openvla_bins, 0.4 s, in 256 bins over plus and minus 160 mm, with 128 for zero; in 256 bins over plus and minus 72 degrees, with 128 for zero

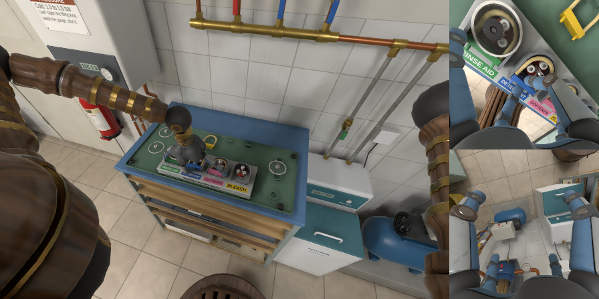R 821 181 438, 0 66 75, -25 -72 64, 195, tips 0 -110 179, 109 0 179, 0 109 179, -109 0 179. L -130 69 798, 3 57 82, 32 -78 53, 8, tips 0 14 178, 135 0 165, 0 -14 178, -137 0 163. Base. Camera 708, 0 -66 -75

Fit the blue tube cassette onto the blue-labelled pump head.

128 128 128 128 128 128 255 128 128 128 128 128 128 128 128 128 128 128 128 124 117 119 128 128 128 18 128 135 130 126 128 129 128 120 132 129 128 129 128 128 128
